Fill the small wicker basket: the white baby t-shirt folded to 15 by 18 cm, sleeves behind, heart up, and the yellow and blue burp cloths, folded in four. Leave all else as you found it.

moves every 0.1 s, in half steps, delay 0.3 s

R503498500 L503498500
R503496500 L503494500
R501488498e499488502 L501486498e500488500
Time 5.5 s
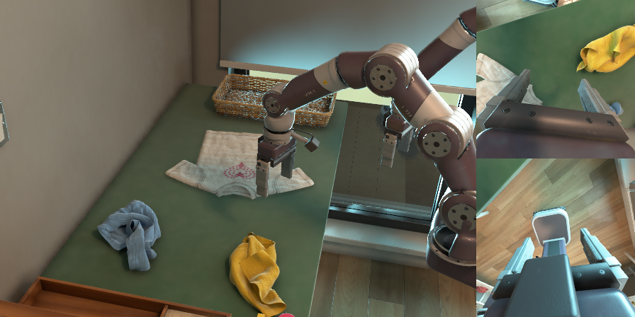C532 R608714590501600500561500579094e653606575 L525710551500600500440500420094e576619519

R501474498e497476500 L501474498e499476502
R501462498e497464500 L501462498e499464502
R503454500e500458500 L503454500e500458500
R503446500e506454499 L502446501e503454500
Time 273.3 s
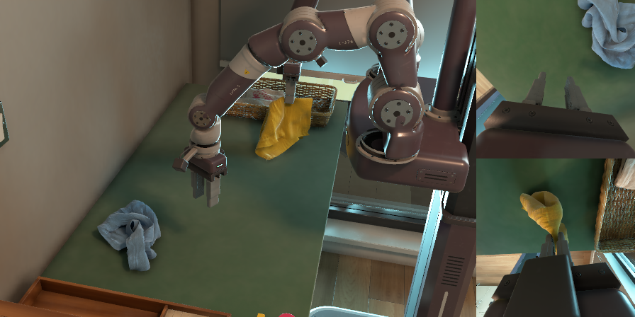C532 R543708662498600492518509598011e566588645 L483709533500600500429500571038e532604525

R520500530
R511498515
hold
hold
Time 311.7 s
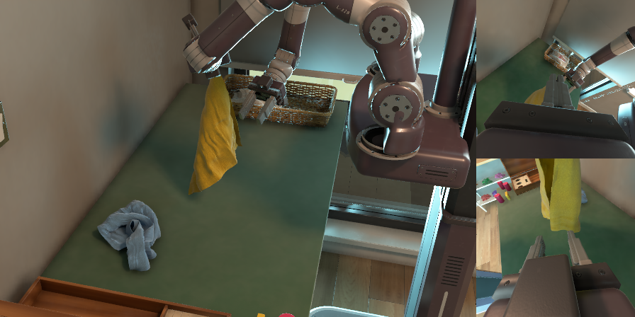C532 R510699614454547425415500552047e552605647 L485646593505544590596472508001e534578528

hold
hold
hold
hold
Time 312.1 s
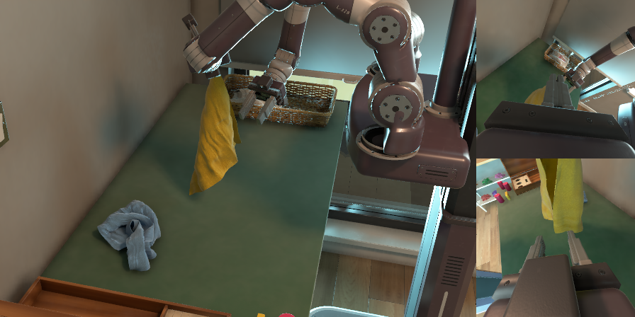C532 R510699614454547425415500552047e552605647 L485646593505544590596472508001e534578528

hold
hold
hold
hold
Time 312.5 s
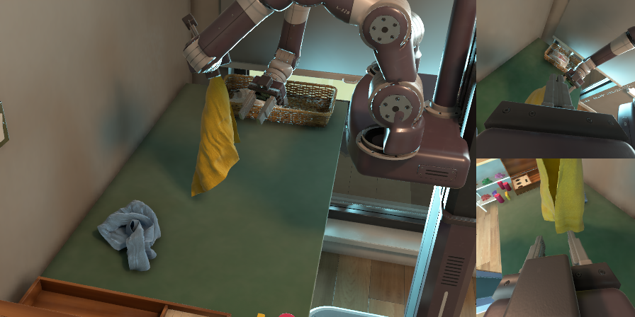C532 R510699614454547425415500552047e552605647 L485646593505544590596472508001e534578528

hold
hold
hold
hold
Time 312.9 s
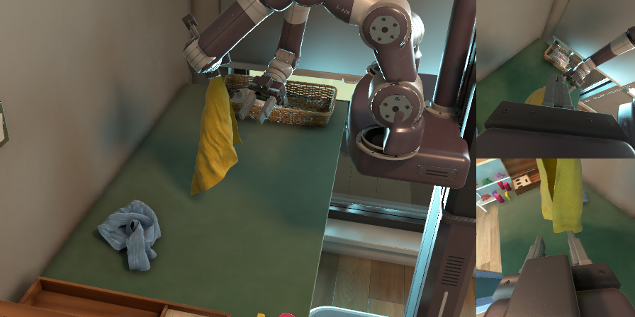C532 R510699614454547425415500552047e552605647 L485646593505544590596472508001e534578528

hold
hold
R500500497500506500500 L498498499500498500500
R495500496500512500497 L496498499500494500500
R494500495500518500500 L494498498500492500500
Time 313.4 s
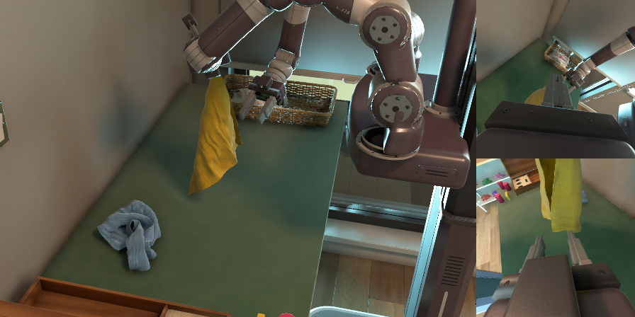C532 R510699614454547425415500552047e552605647 L485646593505544590596472508001e534578528

R492500494500524500500 L492498497499490502500
R493502493500526500500 L490498497499488502500
R492502494500526500500 L490498497502488501500
R492500494500524500500 L491498499502488501500
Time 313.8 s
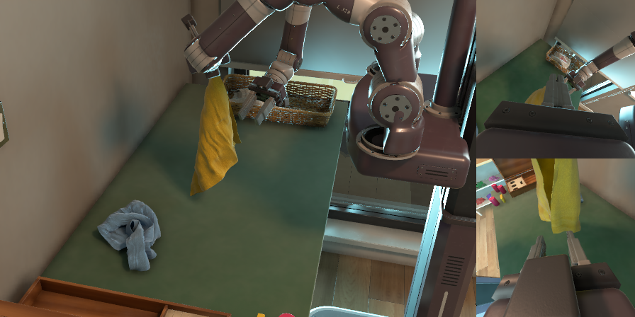C532 R509699614448547429419500559044e553605645 L484646593502544590595472512001e534577528

R492500494501524498500 L490498497500488500500
R492502494501526498500 L491498499500488500500
R492502494500526500500 L491498499500488500500
R492500494500526500500 L491498499500488500500
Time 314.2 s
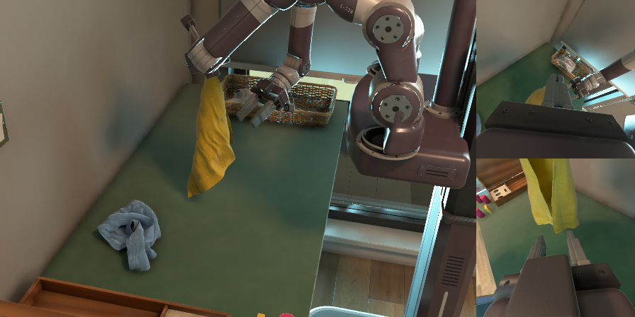C532 R507700612436548440432501573044e553604642 L481646593494544590594472520001e536577528

R494502495501524498500 L490498497500488500500
R494502495501524498500 L490498497500488500500
R494502495500526500500 L490498497499488502500
R494500495502526501500 L490498497499488502500
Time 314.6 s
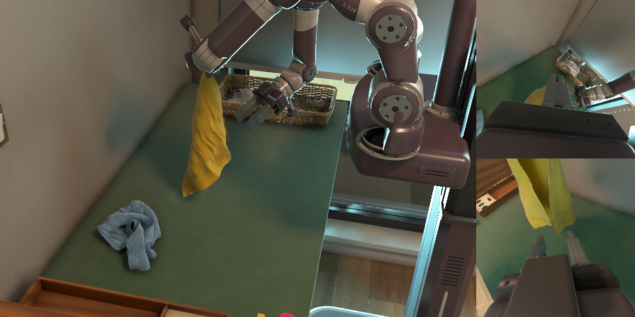C532 R505701611426549453447501585044e553604636 L479646593486544589592472528001e537576528

R494500495502526501500 L490498497500486500500
R494502495500526500500 L490498497500486500500
R495500496501524498497 L491498499500488500500
R497500498501520498497 L493498500500490500500
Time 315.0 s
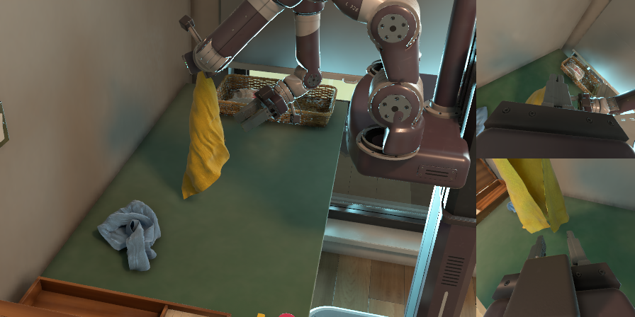C532 R503702611419549468463500593044e552604629 L476646593479544587589473536001e538575528

R500500497500514500500 L496498499
L498498499500496500500
R500498500500502500500
hold
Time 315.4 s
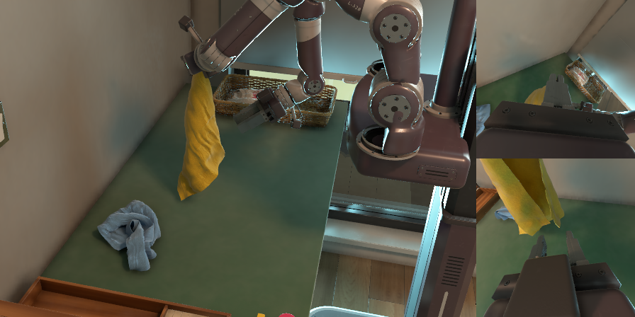C532 R501702610415550483480500598041e551604620 L473646593471544585586472544001e540575529

hold
hold
hold
hold
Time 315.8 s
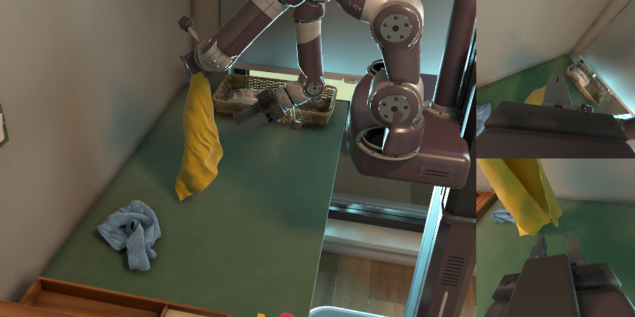C532 R501702610415550485483500599041e550604619 L473646592470544585585472545001e540575529

hold
hold
hold
hold
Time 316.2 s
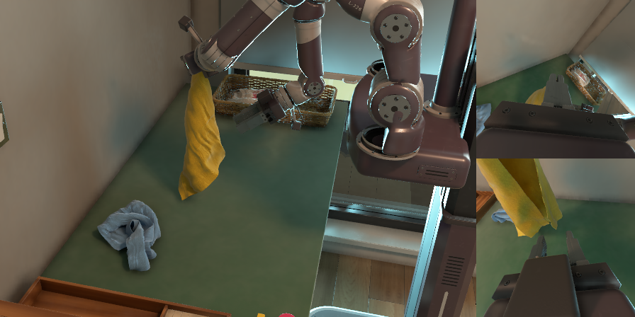C532 R501702610415550485483500599041e550604619 L473646592470544585585472545001e540575529

hold
hold
hold
hold
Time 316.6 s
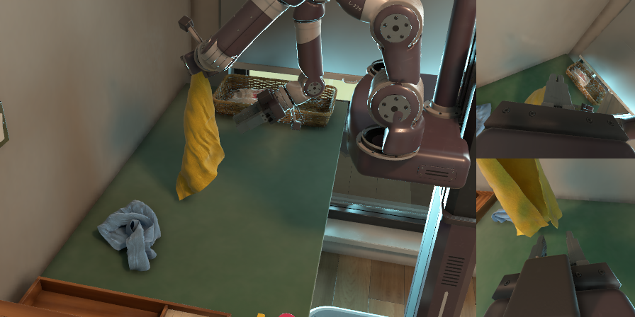C532 R501702610415550485483500599041e550604619 L473646592470544585585472545001e540575529

hold
hold
hold
hold
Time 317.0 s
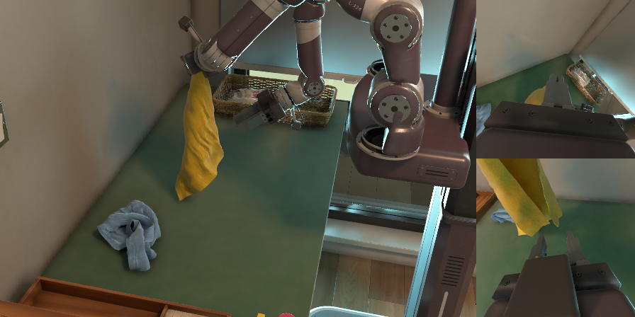C532 R501702610415550485483500599041e550604619 L473646592470544585585472545001e540575529

hold
hold
R494506498499504504500
R485512494499506509500
R478516494499510514500
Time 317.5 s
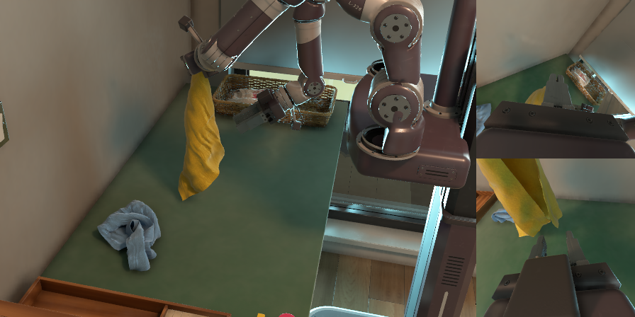C532 R501702610415550485483500599041e550604619 L473646592470544585585472545001e540575529

R473518493498512516500
R470518493497512518500
R466516495499512519500
R468516496499508512500
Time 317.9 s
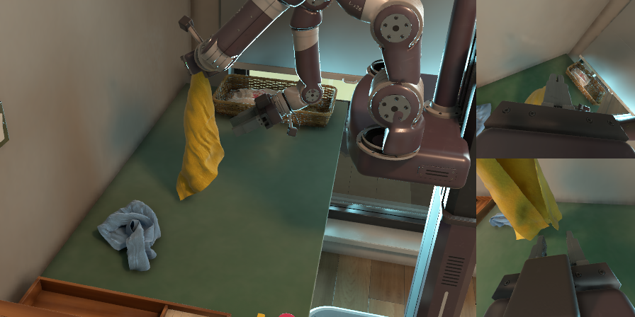C532 R498705609411545489487500599041e548610616 L473646592470544585585472545001e540575529

R468514496
R465512497
R464512499
R471508499
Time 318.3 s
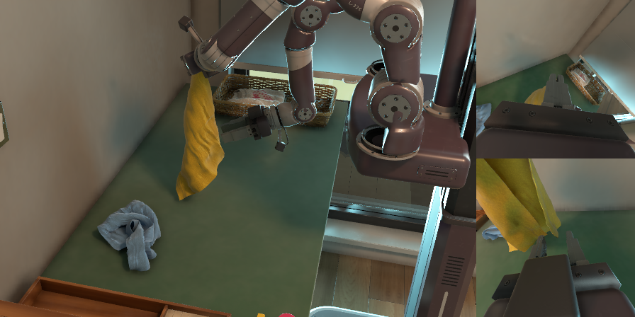C532 R490709608406534495495500600041e545620611 L473646592470544585585472545001e540575529

R480504500
hold
R500498500
hold
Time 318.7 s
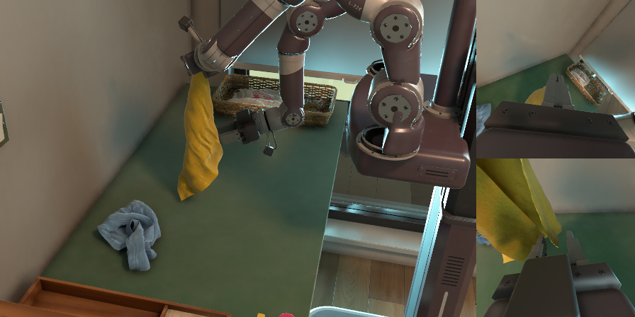C532 R483712608406534495495500600041e542623610 L473646592470544585585472545001e540575529

hold
hold
R502498501500500500486
hold
hold
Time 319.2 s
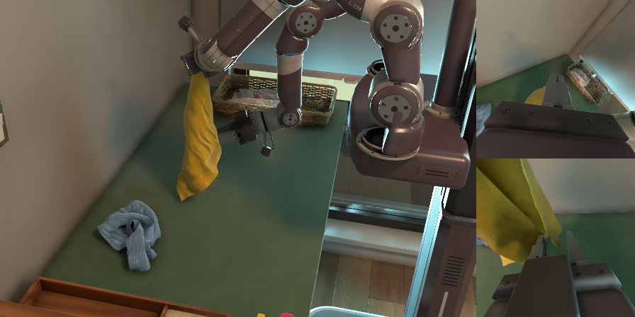C532 R481712608406534496495500600041e542623610 L473646592470544585585472545001e540575529

hold
R501498498500500500486
hold
hold
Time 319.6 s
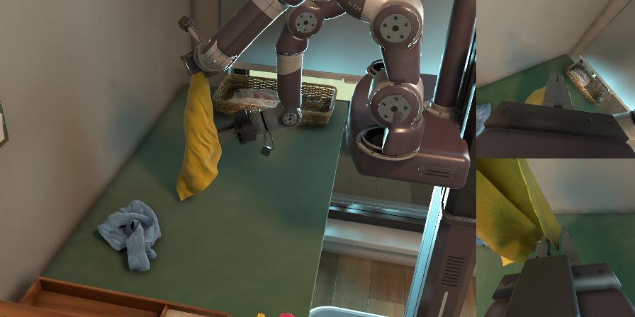C532 R481712608406534495495500600027e542623610 L473646592470544585585472545001e540575529

hold
R503498500502500501494
R503498500502500501494
R502498501500500500500
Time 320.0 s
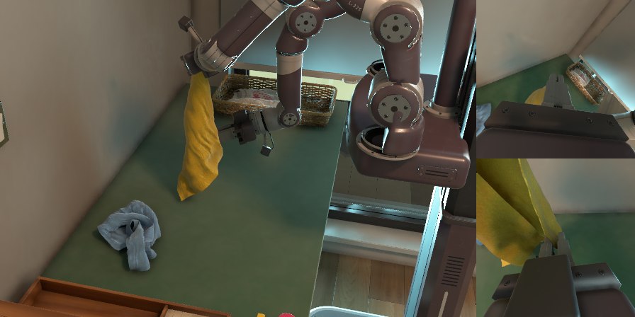C532 R481712608406535495495500600013e542623610 L473646592470544585585472545001e540575529

hold
hold
hold
hold
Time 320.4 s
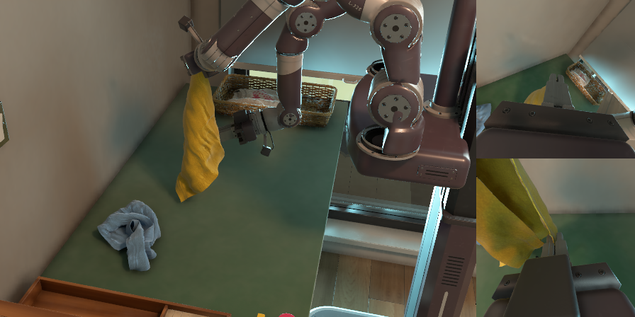C532 R481712608406534496495500600006e542623610 L473646592470544585585472545001e540575529

hold
hold
hold
hold
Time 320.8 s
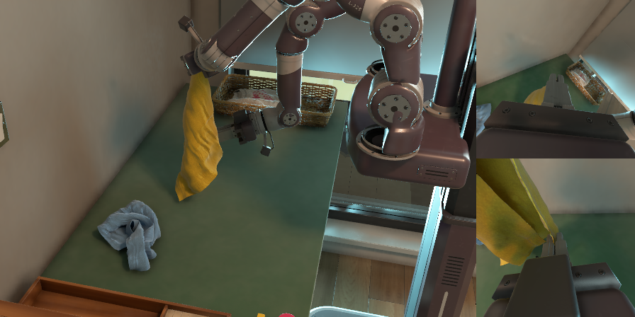C532 R481712608406534496495500600006e542623610 L473646592470544585585472545001e540575529

hold
hold
hold
hold
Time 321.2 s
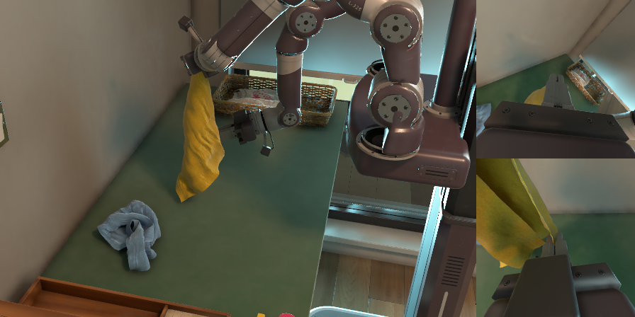C532 R481712608406534496495500600006e542623610 L473646592470544585585472545001e540575529

hold
hold
hold
hold
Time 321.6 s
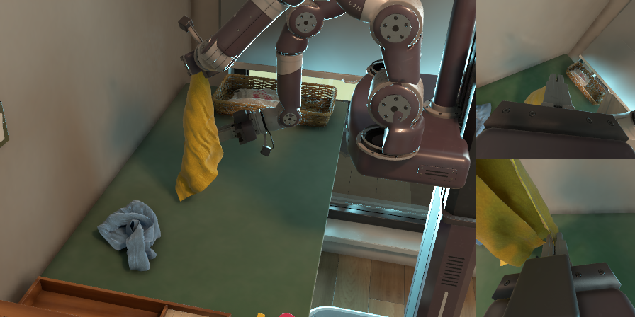C532 R481712608406534496495500600006e542623610 L473646592470544585585472545001e540575529

hold
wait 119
R506492502506500495500 L513504492499502502500
R508486506515498489500 L526510484498506503500
R511478508522496484500 L536512477499508504500
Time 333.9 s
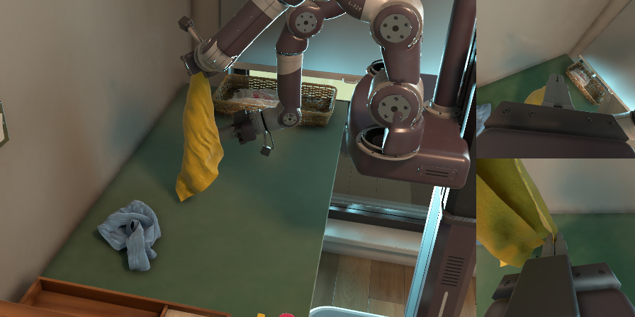C532 R481712608406534496495500600006e542623610 L473646592470544585585472545001e540575529

R513474509524496480500 L543516475499508504500
R516472509525494479500 L546518471498508503500
R519472509525490476500 L546518471498510503500
R520472510525488476500 L543518472498510503500
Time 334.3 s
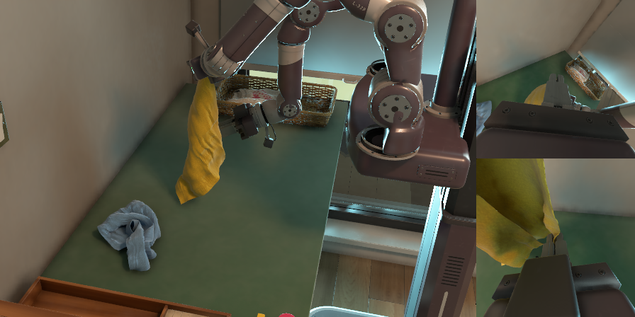C532 R482709609409541498493491599006e543617610 L477648590472544585587474542001e541575527

R521472508525486476500 L543520475498510503500
R521474508523484475500 L542518473498508503500
R521474505522482476500 L540516475498508503500
R521472505522482476500 L540516475498510503500
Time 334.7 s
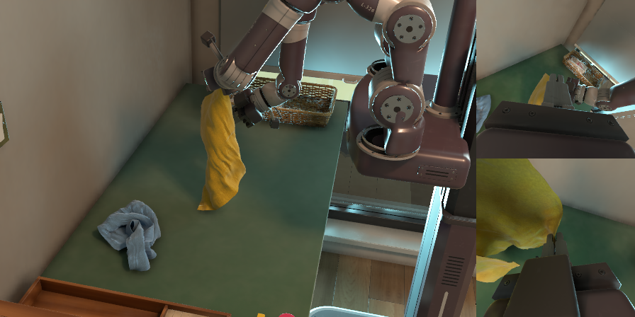C532 R487703611419558501482473594006e547603610 L487653583477545586591478536001e544574524

R522474506522482476500 L539516477498510503500
R524474505519480477500 L535516476498508503500
R524476505519478477500 L535516479498506503500
R524476505519478477500 L535514479498506503500
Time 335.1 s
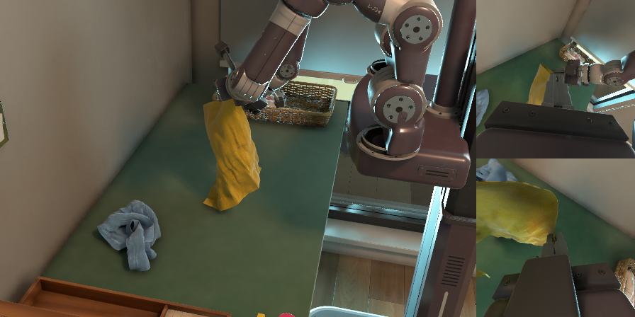C532 R491697613430571502464462585006e552591611 L496657577481545587593480530001e546575522

R524476505516476477500 L535514479498508503500
R525476503514476478500 L532512479498508503500
R525476503515476479500 L531512481498508503500
R526476502515474479500 L531512481498506503500
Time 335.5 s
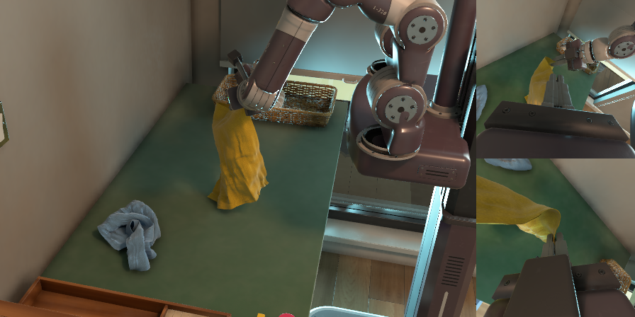C532 R496692613443582502444459572006e557582611 L503661572484546587595483526001e547575519

R528478503514474478500 L531512481499506502500
R528478503514474478500 L530512482499506502500
R526478502511472478500 L527512483498506503500
R527478500508470479500 L527512483498506503500
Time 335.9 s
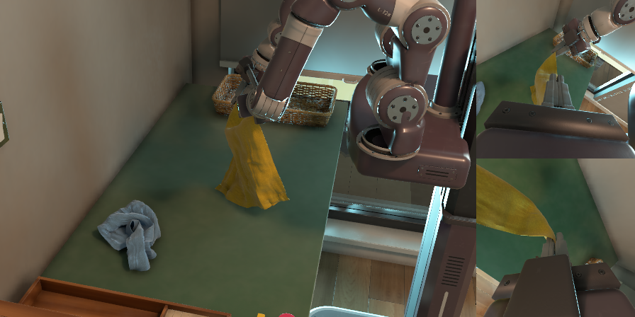C532 R502688614456590501425463555006e562576612 L509664568487547587597486522001e548575517

R529480501508470479500 L527510483499506502500
R529478501508470479500 L529510484499506502500
R529478501507472480500 L527510483498506503500
R529478501504470481500 L526512484498506503500
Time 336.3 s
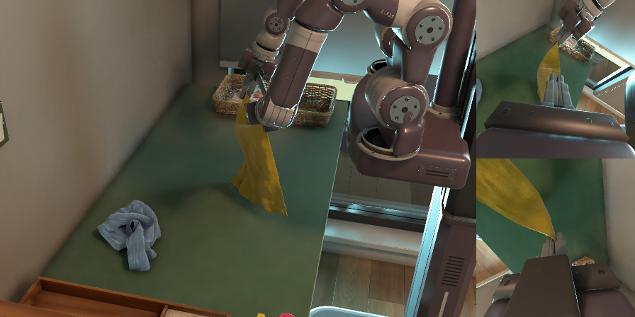C532 R507683614471596501410473535006e564571612 L515667564490548587598488518001e549576515

R529478501502470480500 L526510484499506502500
R530480500502470480500 L526510484499506502500
R530480500502470480500e497488500 L525510486498506503500e501502496
R524484500502476484500 L521508488
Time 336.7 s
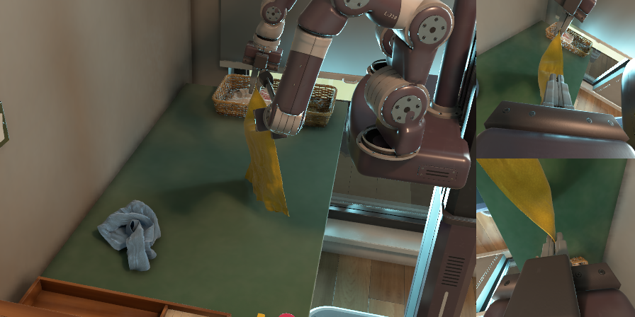C532 R513678614485599500402485513006e566568612 L520669560493549587598490514001e549577513

R519488501501482488500 L514504491499504502500
L508502496
hold
hold
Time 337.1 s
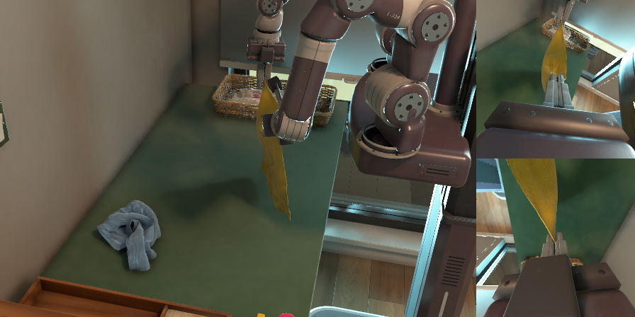C532 R519675614498600500400498493006e567566612 L525671557495550587599491511001e549578511

R502498501500500500500
hold
hold
hold
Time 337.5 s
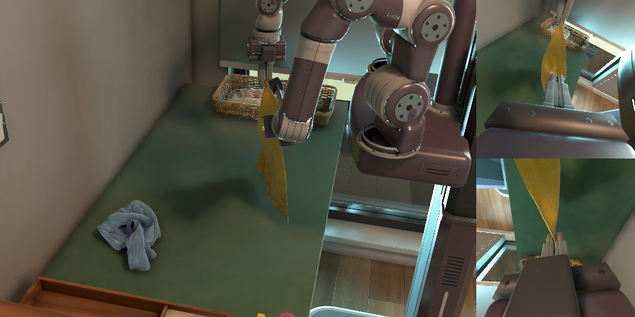C532 R519674615500600500400500490006e567566612 L525672557496550587599491510001e549578511

hold
hold
hold
hold
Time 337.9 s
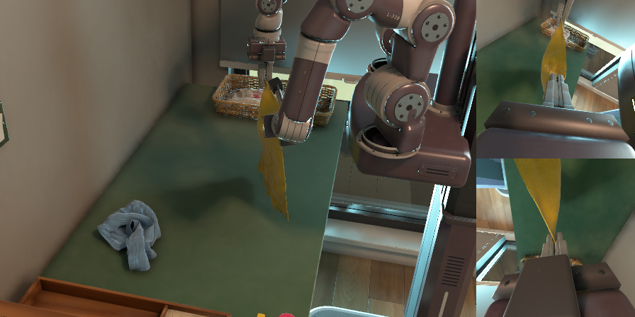C532 R519674615500600500400500490006e567566612 L525672557496550587599491510001e549578511

hold
hold
hold
hold
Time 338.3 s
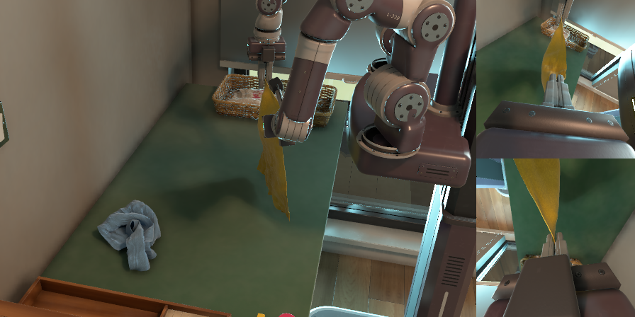C532 R519674615500600500400500490006e567566612 L525672557496550587599491510001e549578511

hold
hold
hold
hold
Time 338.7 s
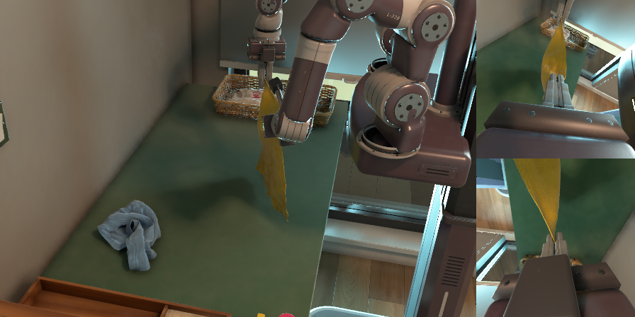C532 R519674615500600500400500490006e567566612 L525672557496550587599491510001e549578511

hold
hold
hold
hold
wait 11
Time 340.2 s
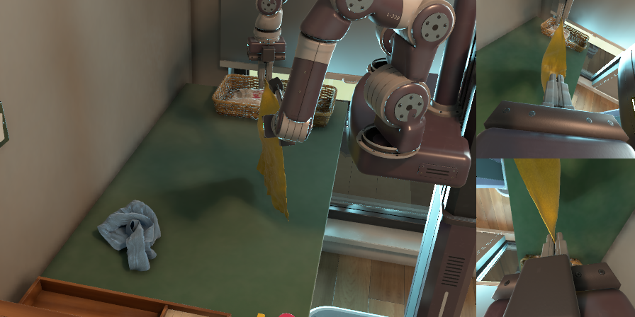C532 R519674615500600500400500490006e567566612 L525672557496550587599491510001e549578511

hold
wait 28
R497508500e498514499 L497508498e500510500
R490518500 L491516496
R481526499 L481522496
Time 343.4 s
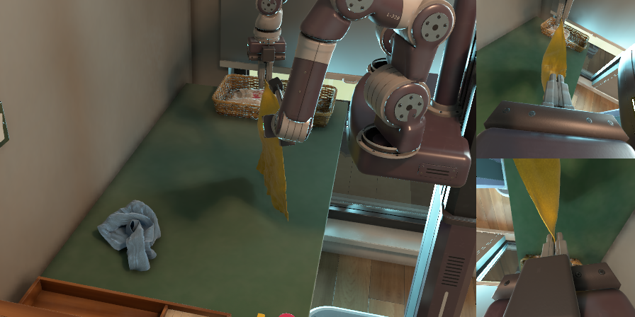C532 R519674615500600500400500490006e567566612 L525672557496550587599491510001e549578511

R471528499 L474524496
R467528498 L469526495
R465526497 L466526495
R465522497 L465524497
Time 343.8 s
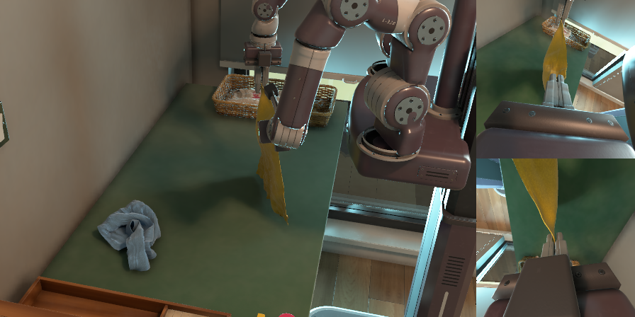C532 R516679615500600500400500490006e564569612 L522675556496549587599491509001e547581510

R465520497 L465520497
R464518496 L464518496
R464518496 L464518496
R462520497 L464518496
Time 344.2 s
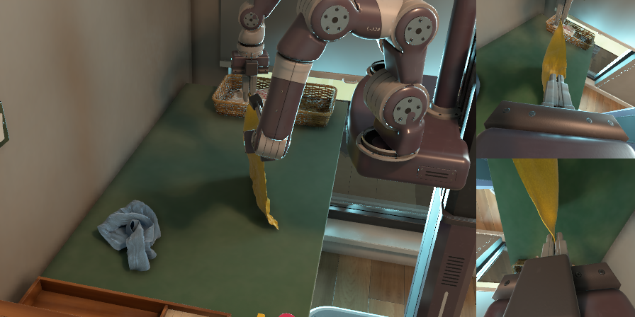C532 R508684614501600500400501490006e556575612 L514681555496549587599491509001e540587509

R462520497 L462518497
R462518497 L462518497
R464516496 L464518496
R464518496 L462518495
